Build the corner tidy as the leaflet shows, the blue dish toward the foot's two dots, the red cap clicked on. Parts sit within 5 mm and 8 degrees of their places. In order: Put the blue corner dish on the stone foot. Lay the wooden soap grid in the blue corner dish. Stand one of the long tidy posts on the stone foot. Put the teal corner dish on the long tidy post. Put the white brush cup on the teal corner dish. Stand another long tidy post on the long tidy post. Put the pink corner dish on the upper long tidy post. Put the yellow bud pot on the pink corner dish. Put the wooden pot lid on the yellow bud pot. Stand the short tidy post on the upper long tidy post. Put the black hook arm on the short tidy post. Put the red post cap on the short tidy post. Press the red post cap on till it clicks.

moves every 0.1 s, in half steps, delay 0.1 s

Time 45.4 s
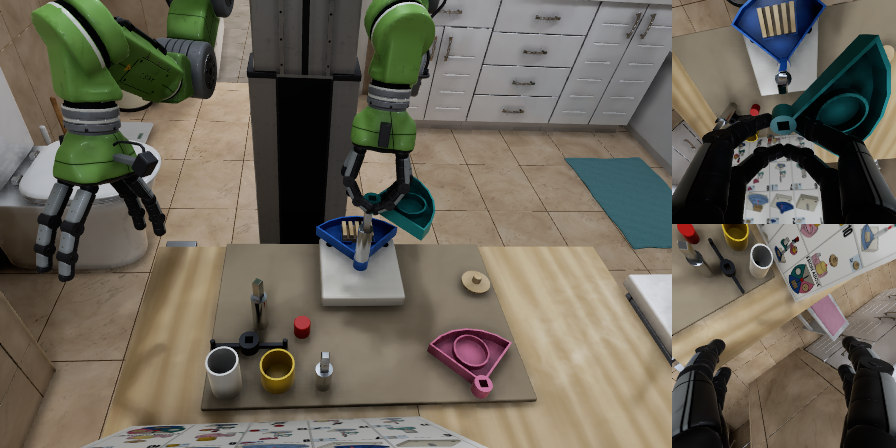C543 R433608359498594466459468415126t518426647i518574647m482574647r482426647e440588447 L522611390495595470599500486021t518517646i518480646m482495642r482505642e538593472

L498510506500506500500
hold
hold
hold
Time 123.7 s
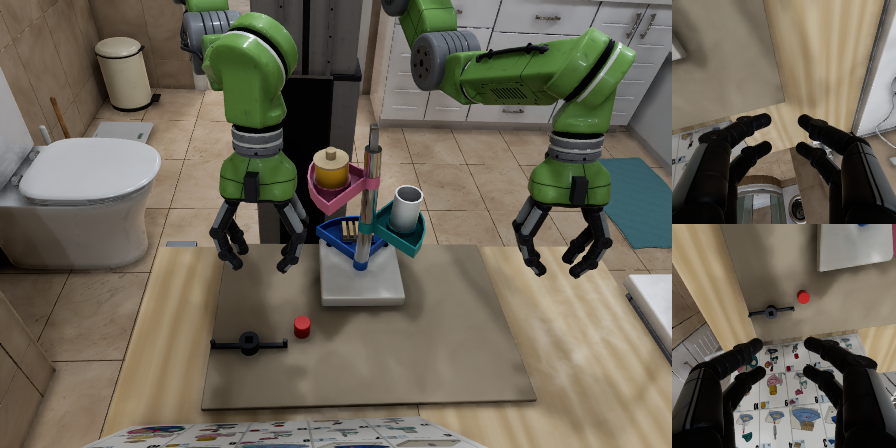C543 R481617359499597475599498488045t518470647i518531647m482530646r482470647e455576444 L584609362511594468597483485028t518523647i518478646m482478647r482523647e553578450

R471594478492536504500
R478592482492534504500
R487578491493528503500
R492556497494520501500
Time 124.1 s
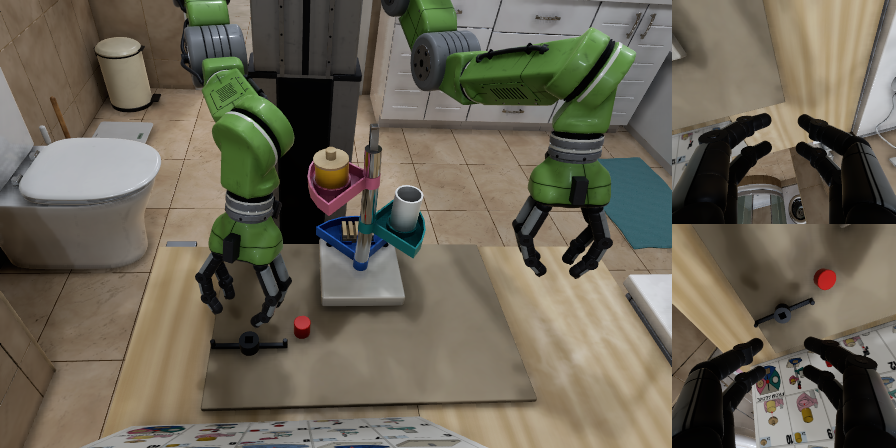C543 R475637353490596474593500463045t518470647i518531647m482530646r482470647e455581443 L584609362511594468597483485028t518523647i518478646m482478647r482523647e553578450

R497536501496512502500
R501522503496508502500
R502510501
hold
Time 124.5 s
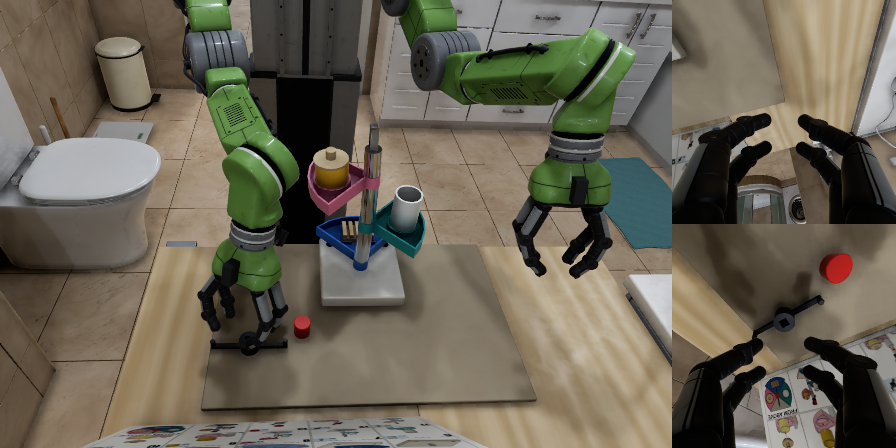C543 R475644353486595473589500455045t518470647i518531647m482530646r482470647e456582442 L584609362511594468597483485028t518523647i518478646m482478647r482523647e553578450

R499498502
hold
R499500502
R499510502
R497524501
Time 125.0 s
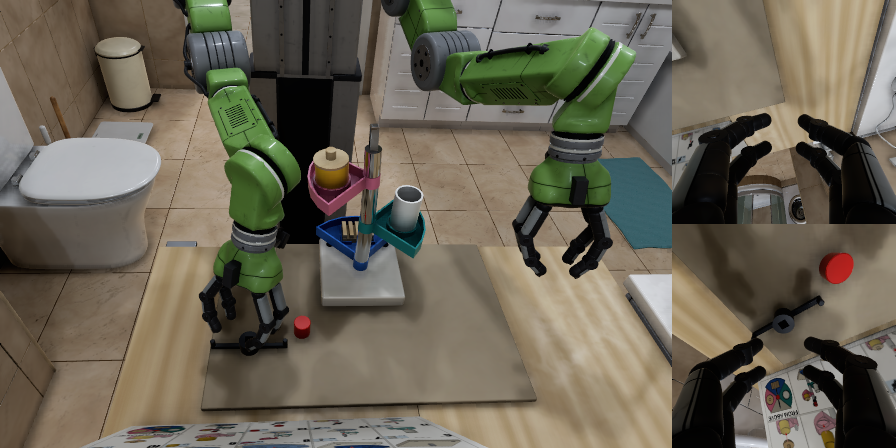C543 R475645353486595473589500455045t518470647i518531647m482530646r482470647e456582443 L584609362511594468597483485028t518523647i518478646m482478647r482523647e553578450

R497536501
R499542502
R499536502
R498528503
